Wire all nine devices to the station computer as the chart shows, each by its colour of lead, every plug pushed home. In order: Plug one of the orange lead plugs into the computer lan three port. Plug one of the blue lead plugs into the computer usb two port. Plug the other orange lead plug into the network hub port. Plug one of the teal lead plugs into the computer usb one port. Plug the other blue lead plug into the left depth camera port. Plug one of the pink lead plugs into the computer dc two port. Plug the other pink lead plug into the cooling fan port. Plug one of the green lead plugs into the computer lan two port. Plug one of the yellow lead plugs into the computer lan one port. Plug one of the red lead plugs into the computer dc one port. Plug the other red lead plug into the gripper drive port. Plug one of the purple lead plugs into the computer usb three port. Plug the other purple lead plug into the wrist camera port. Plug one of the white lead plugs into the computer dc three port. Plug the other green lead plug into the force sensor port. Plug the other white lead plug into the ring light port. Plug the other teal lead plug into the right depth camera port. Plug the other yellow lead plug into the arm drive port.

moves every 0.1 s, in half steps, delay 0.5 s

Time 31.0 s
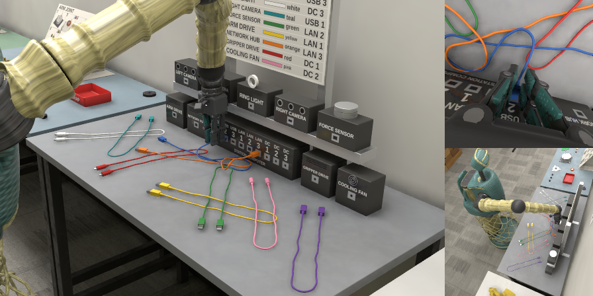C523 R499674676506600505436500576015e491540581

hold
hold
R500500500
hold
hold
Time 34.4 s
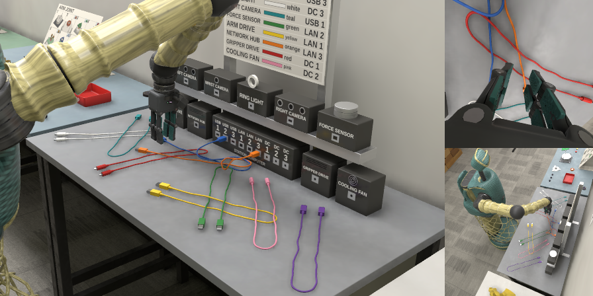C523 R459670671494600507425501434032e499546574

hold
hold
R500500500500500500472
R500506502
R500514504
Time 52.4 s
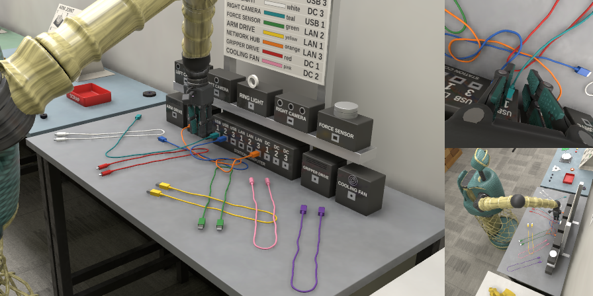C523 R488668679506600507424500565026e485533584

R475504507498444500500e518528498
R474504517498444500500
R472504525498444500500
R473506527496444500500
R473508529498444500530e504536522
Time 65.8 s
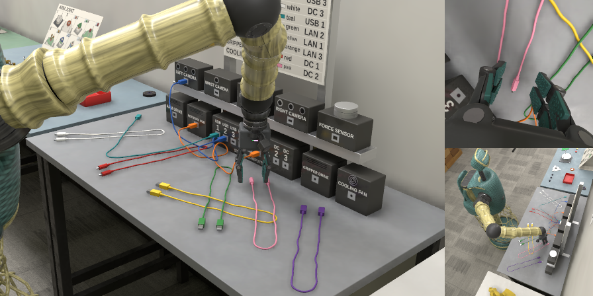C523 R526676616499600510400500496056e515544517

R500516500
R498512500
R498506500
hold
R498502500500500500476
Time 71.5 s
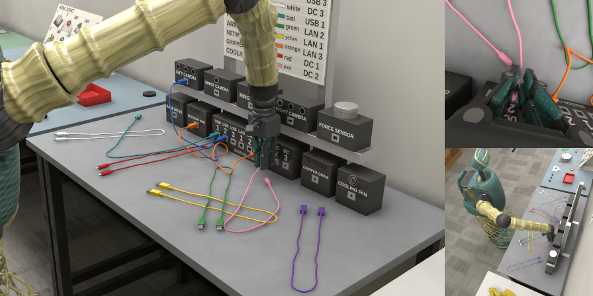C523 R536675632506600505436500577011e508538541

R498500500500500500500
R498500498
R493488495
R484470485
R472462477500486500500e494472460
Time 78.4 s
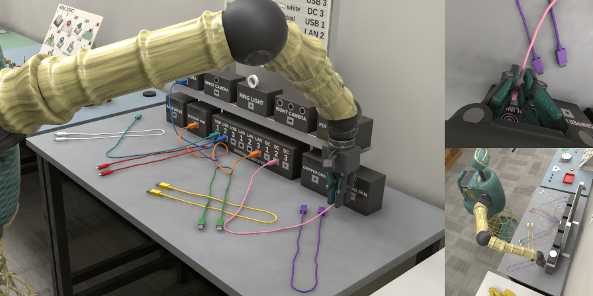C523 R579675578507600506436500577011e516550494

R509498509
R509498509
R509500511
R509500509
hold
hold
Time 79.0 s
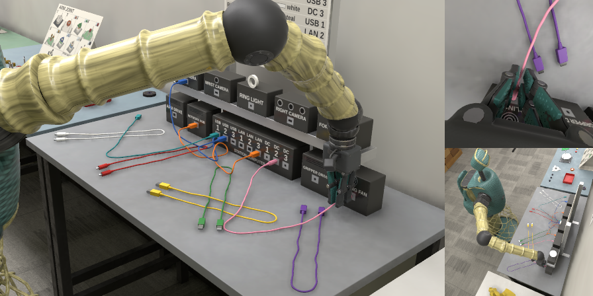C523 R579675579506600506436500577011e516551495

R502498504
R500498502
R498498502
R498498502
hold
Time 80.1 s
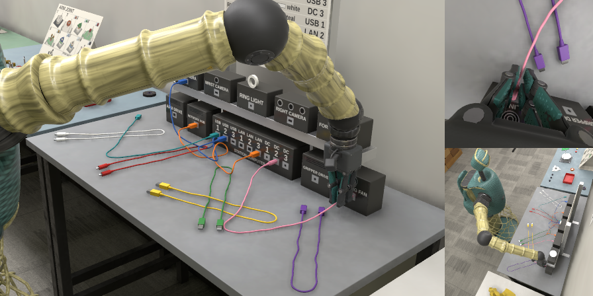C523 R580675579507600506436500577011e516551496

R482470486
R469460475500514500500
R456464464500536500500e476460460
R448474463500550500500e475456466
R446484467498556500500e474452483
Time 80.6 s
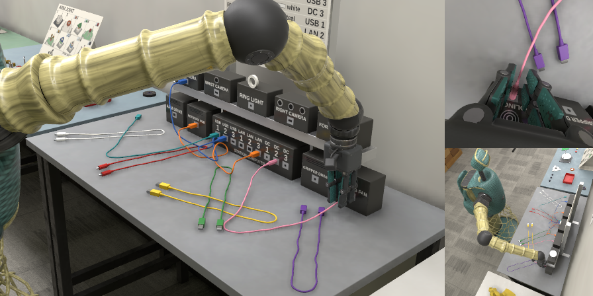C523 R580675580507600506436500577022e516551496

R443492476498558500500e476450502
R440496486498556500500e478450516
R435498494498556502500e479450526
R434500501500556502500e480450536
R434502503500556500500e478450544
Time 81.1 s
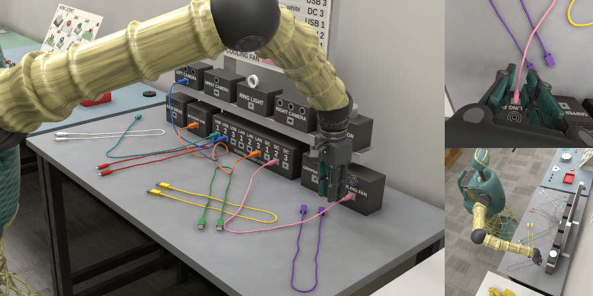C523 R571667573508600505455499589022e511542487

R434504503498556500500e479452550
R434504503498556502500e477454553
R434502503500556502500e475456555
R434502503500558500500e473458555
R434502503500558500500
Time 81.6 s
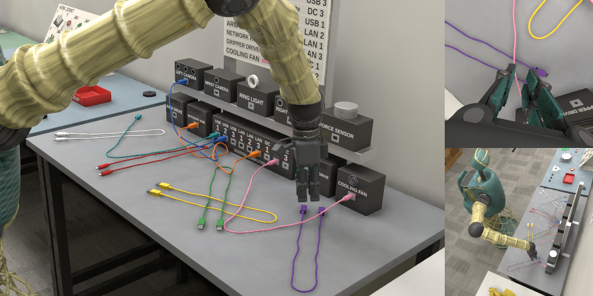C523 R555666569509600500506499600022e505528491

R432504505500556502500
R434504505500556502500e472466561
R436504504500556500500e472470561
R436508502500556500500
R436514502500556502534
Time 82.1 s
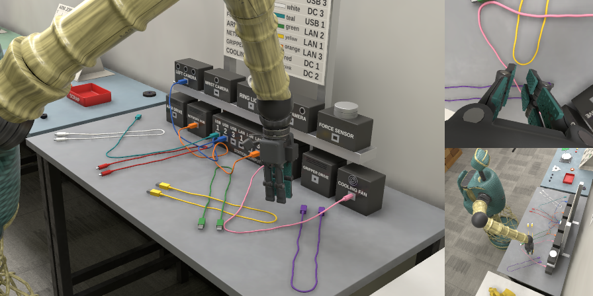C523 R538667570508600495556500583022e498515506

R438518502500554502500e468482582
R444522502498552502500e460486601
R450526503498550500500e460494605
R460522504500540500500e470500581
R472516501502528500500e483502552
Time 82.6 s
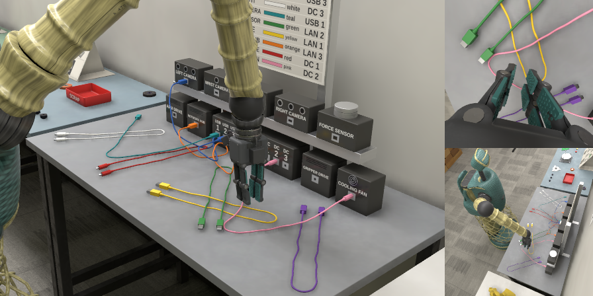C523 R522668571505600492588499547022e489505524

R486510499500516500500e492502525
R494504499e499502508
hold
hold
hold
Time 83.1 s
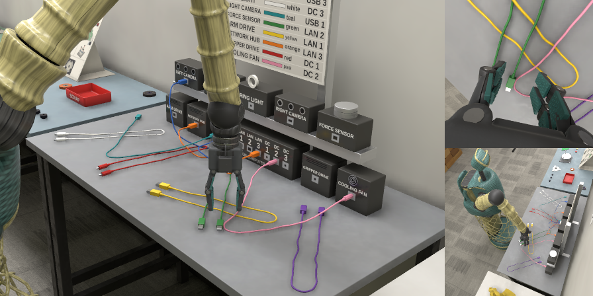C523 R506675572500600490600500497056e479502549

R498508498500496500472e501506508
R498516498500494500500e502510518
R498520498500496500500e504514522
R500520500e504514522
R500518500e504514522
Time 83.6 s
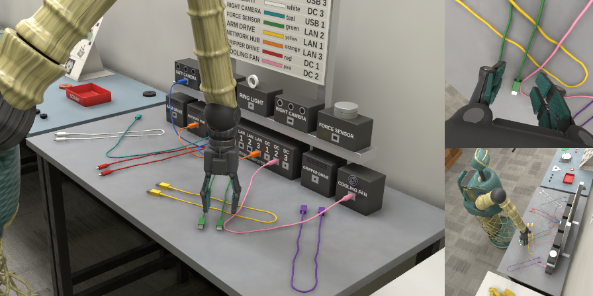C523 R504676571499600490599500490056e478503552

R500516500e502512520
R500510502e500508516
R498506502e497504512
Re499502506
hold
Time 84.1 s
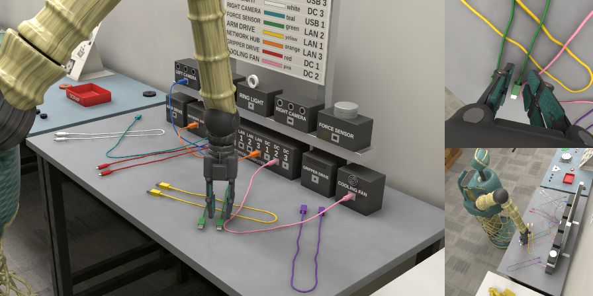C523 R504680571499600491600500493028e479506557

R500500500500498502472
hold
R500500500500500500500
R498500500
hold
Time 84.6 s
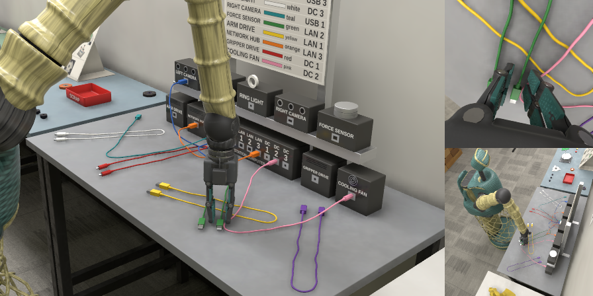C523 R504682571500600490600500492028e479508560

hold
hold
hold
R501480508500490500500
R500458518500476500500
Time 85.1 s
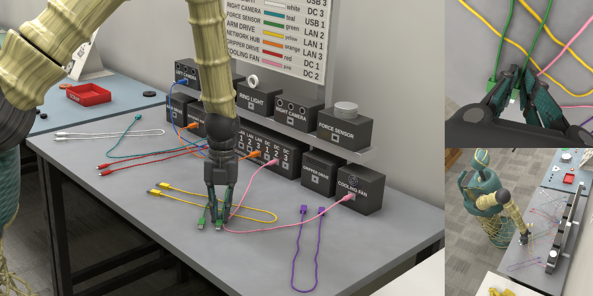C523 R504682571499600490600500493015e479508560

R499442530500462500500
R500442542500452500500
R503458552500446500500
R504476558500444500500
R502490562500446500500
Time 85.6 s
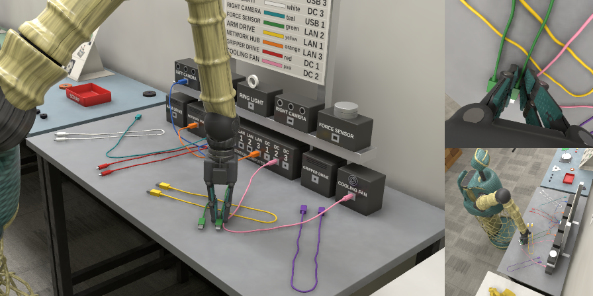C523 R504681572499600490600500496015e479506559

R500496564500446500500
R500498562500446500500e516512498
R502496562502446500500e521514492
R502496562502446502500
R502498564500444500500
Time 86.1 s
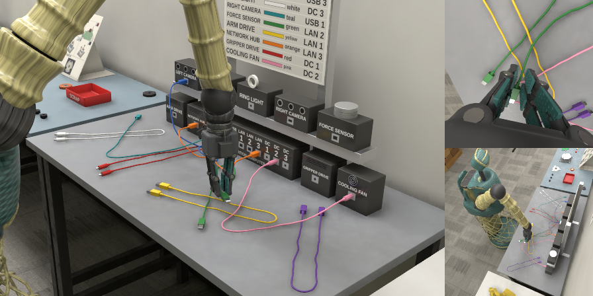C523 R504669584504600491592500540015e472499555

R500498564500446500500
R500496564502446500500e525522493
R502498562502446500500e531526489
R502498560500446500500
R502498564500446500500
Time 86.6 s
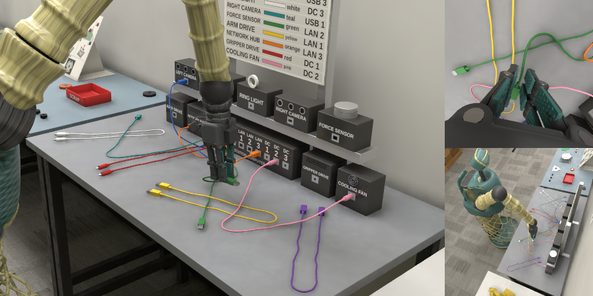C523 R505668601507600494560500580015e476502556

R498498564500444500500
R500496564502444500500e535534492
R502496562502446502500e537538490
R502498562502446502500e534540497
R500502562500446500500e532544503
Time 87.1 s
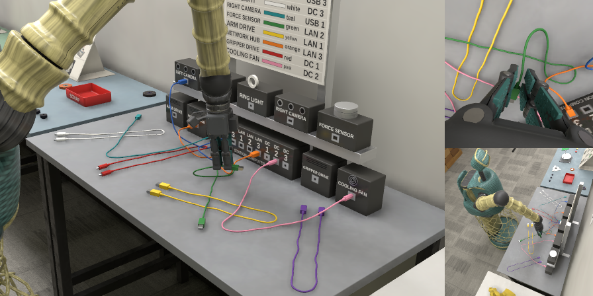C523 R505667618509600498513500599015e483509555

R504514562500452500500
R510526555502460500500
R512532539502476500500
R510530521
R505518508502498500500
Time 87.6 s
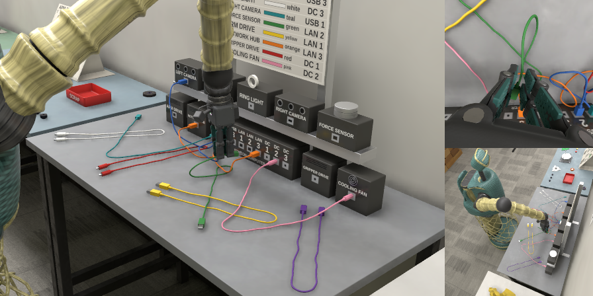C523 R506667635508600503461500592015e492518555

R502504502
hold
hold
hold
R513500513
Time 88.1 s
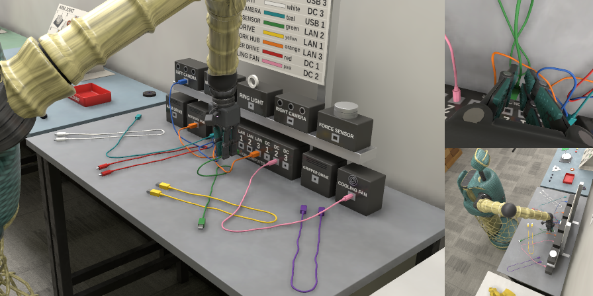C523 R508673647507600505436500577015e497530560

R528500523e511522505
R529500525e513524505
R522500520e507516505
R516498515e503510506
R511498511e502508504
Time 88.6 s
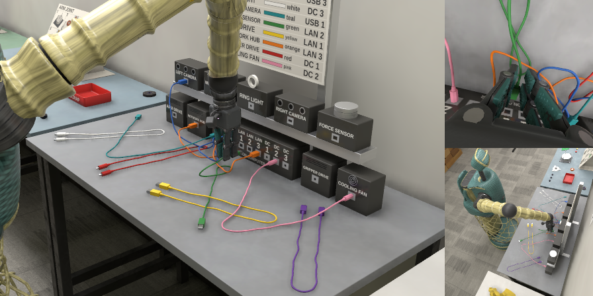C523 R509674648507600506436500577015e498530560

R509498507e502504502
Re500502502
hold
hold
hold
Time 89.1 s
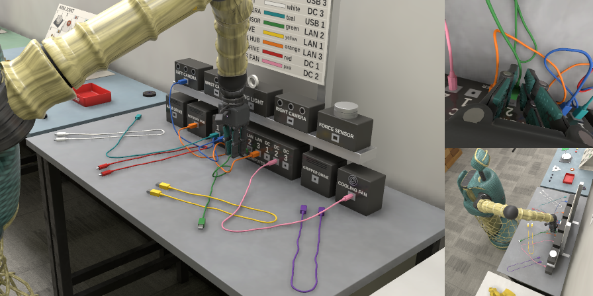C523 R515674653506600506436500577015e500535561

R504500504
R507498507
R509498509
R511500511
R511500511
R511500511502500498500
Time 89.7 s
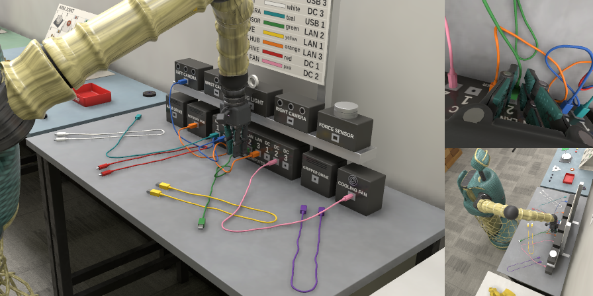C523 R516674653506600506436500577015e500536561

hold
hold
R505500506
R500500504
R500500502
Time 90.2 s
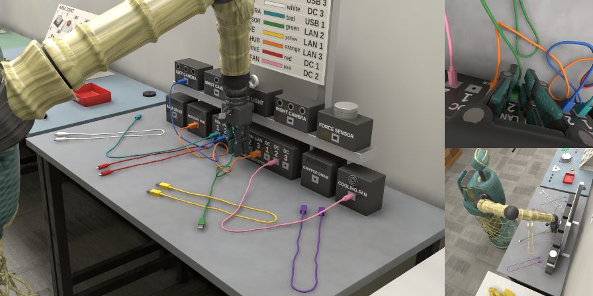C523 R517674654506600505436500577015e501537562

hold
hold
R500500500500500500500
hold
hold
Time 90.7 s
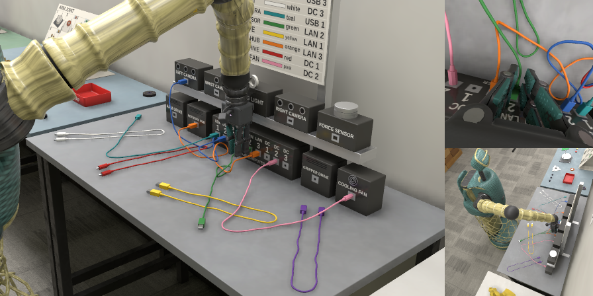C523 R517674654507600505436500577015e500537562

hold
R500500502500500500511
hold
R498500500
hold
R496492496
R487472489500498500500
R474460479500490500500
R461466468500470500500e502472456
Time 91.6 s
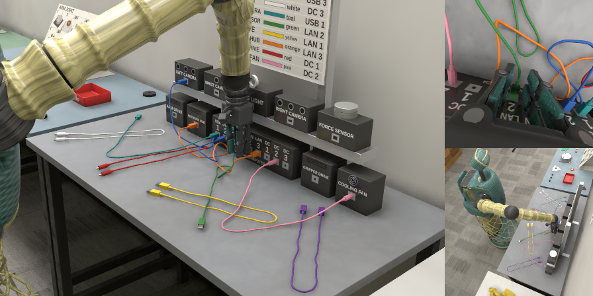C523 R518674655507600506436500577026e500536562

R452478461500452500500e511482447
R454488458500444500500e515490446
R454492460500444500500e517498448
R454498458498444500500
R456502458498444500500
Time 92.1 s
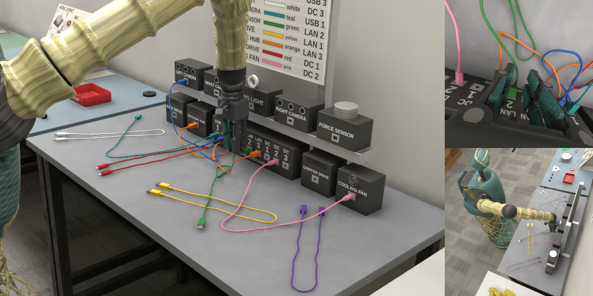C523 R513668651507600506431500573026e499532559

R456504458500444502500
R455504456500444502500e521514452
R457504454500444500500e519516454
R457506454498444500500e518514458
R455506456498444500500e514514462
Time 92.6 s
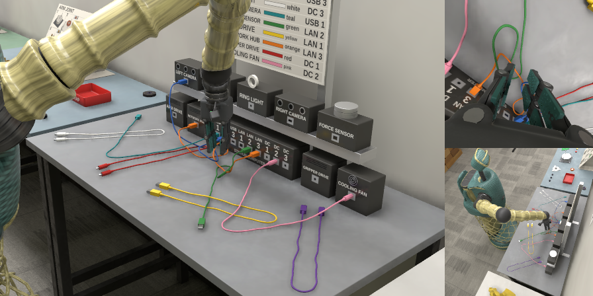C523 R501666640503600509404501529026e502529545

R456508458498444502500
R458510458500444502500
R458514458500444500530
R460518458498444500500e514520478
R462522462498446500500e514526482
